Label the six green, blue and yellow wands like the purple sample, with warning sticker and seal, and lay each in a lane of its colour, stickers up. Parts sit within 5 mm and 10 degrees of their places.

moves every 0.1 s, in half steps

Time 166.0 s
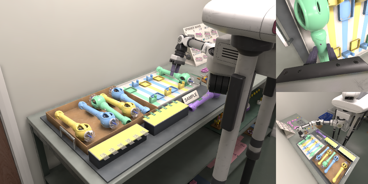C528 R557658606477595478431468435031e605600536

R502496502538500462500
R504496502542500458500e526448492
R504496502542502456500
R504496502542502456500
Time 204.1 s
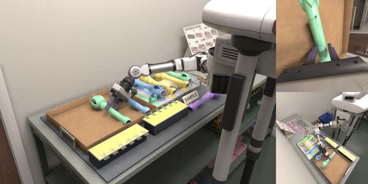C528 R463660501445569453455428448038e584611538

hold
R502500500500500500480
hold
R500500500
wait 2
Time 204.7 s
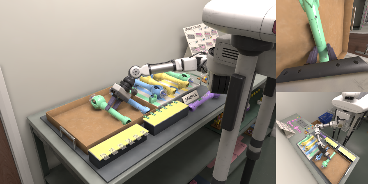C528 R463660501445569453455428448031e584611538

hold
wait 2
R500472500
R500440502
R502408502502500500500e504444508
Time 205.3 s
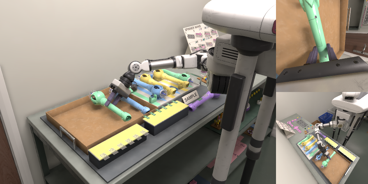C528 R463652501445569453454428448031e585608539

R508394508506500496500
R530422540524502474500
R557462572544504452500e478350494
R573492593556506438500e466340482
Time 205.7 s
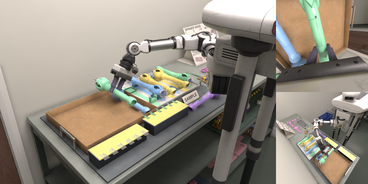C528 R469638509458584466442447438031e583585540

R583506603561506432500e450362472
R587506609563506430500e442420478
R587502611563504430500e440476490
R587500609563504428500e436490492
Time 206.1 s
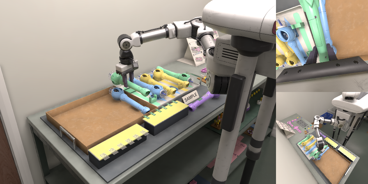C528 R490638533512598515428519433031e573567536

R585500605563504430500e428474483
R575514593558502436500e430478481
R561534576546500448500e436504488
R536554546528500468500e450516494
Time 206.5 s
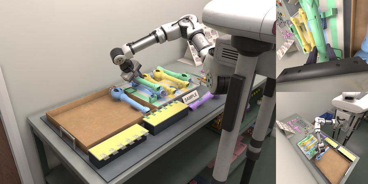C528 R504642551550573546446568450031e559564533

R514560516e468518498
R504542502
R502518500
R500504500
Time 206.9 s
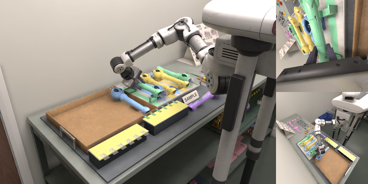C528 R505649552552571548448570452031e555567533

hold
hold
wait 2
R498520500
R498538500
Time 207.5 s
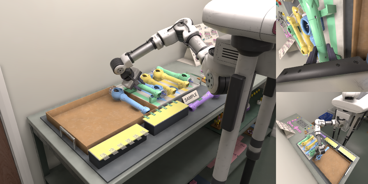C528 R505652552552571548448570452031e554568533

R498542500
R500532500500500500510
R500518500500502500507
hold
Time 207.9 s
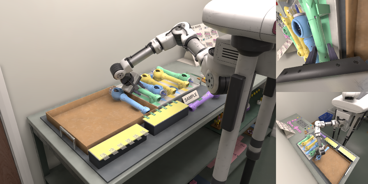C528 R504658552552571547448570452041e552573534

hold
hold
hold
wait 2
R486478486
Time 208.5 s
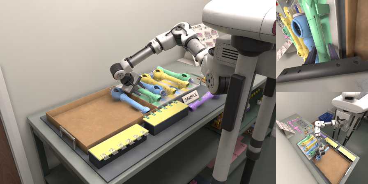C528 R504658552552571547448570452038e552573534

R472452472e482472486
R470422468496498504500e494452484
R474408466488498514500e522444488
R468440444470498538500e560466506
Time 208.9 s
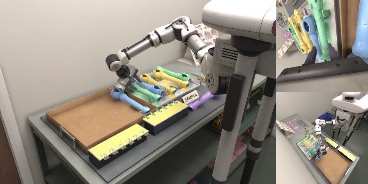C528 R499643546548575545445566449038e553565531

R455486416452496560500e590504523
R449510404443496568500e604540533
R449516408447494566500e598562531
R466532438464496544500e564560522
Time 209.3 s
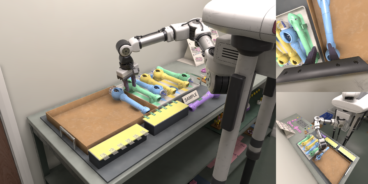C528 R490642530512598518429521433038e572570537

R486550472484498520500e524546512
R496542492494500506500
R498518498
R500504500
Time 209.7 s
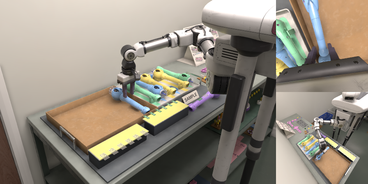C528 R487650524497600507428503431038e575576538

hold
hold
hold
hold
R502522500
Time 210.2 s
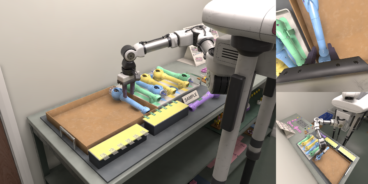C528 R487650524497600507428503431038e575577538

R502544502
R502550502
R502540502
R502524500
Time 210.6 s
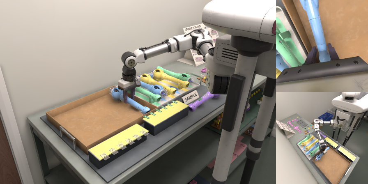C528 R487658525497600507428503431038e575582539

hold
hold
R500498500500500500480
hold
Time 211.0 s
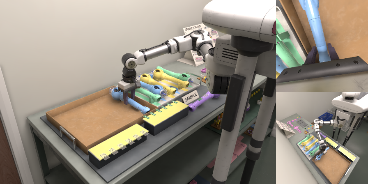C528 R487660525497600507428503431038e575583539

R500500500
hold
hold
hold
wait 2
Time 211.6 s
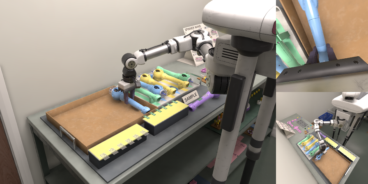C528 R487660525497600507428503431029e575582539

R500472500e500478496
R500442502
R502408506502494500500
R508396514500480500500e526454492
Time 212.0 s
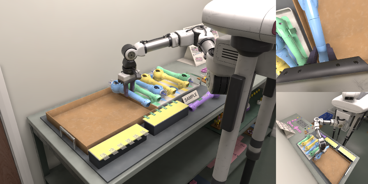C528 R488646525497600507431503428029e576577538

R524422534498452500500e544472494
R538462552498426500500e562506500
R544490562498412500500e562526502
R546498564498408500500e556528500
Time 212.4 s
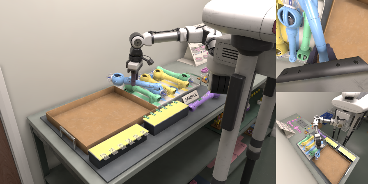C528 R496638536495600503478501402029e588575538

R546500562498406498500e550524498
R546500564500406498500e540526498
R548500564502406498500e534524498
R548500564502406498500e532516496
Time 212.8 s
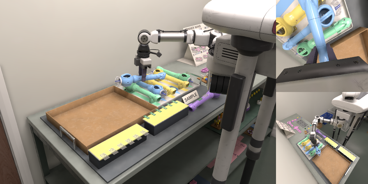C528 R506638549496600498546500411029e597581537

R548500564502408498500e526514496
R549500566502408498500e524516496
R549500566502406500500e522514496
R548500564502406500500e520510496
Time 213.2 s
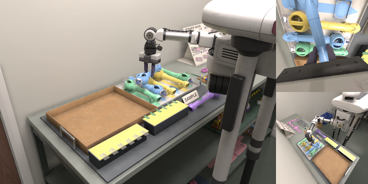C528 R517638563499600497592500460029e602584536

R548500564504406500500e518508496
R547500566504406500500e516508496
R549500566504406498500e514506496
R546502564504408498500e514508496
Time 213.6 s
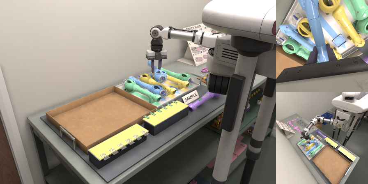C528 R527638577501600499596499528029e606586535

R542518560504412500500e512516498
R538536554502424500500e514520496
R524552534502452500500e506526500
R510554514502478500500e504526500
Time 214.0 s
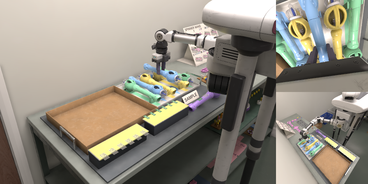C528 R534647586501600501574499567029e608590535

R502536502
hold
R498500500
hold
hold
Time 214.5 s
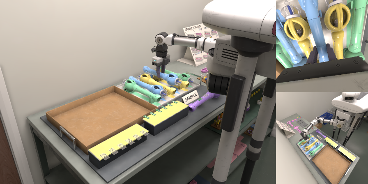C528 R534650586501600501573498568029e608593535

hold
hold
R500520500496500502500
R498538500492500506500
R498542500
